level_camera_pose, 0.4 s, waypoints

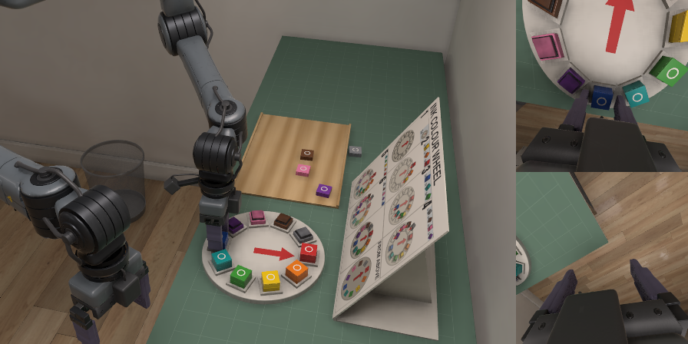R -198 684 515, 0 100 0, -53 0 -85, 94. L -66 798 822, 0 100 0, -18 0 -98, 46. Base. Camera 1641, 1 61 79, 100 -2 0
R451671379500600500447500415094 L483700455500600500482500402046 B500500500

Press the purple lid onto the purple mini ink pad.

L484697456
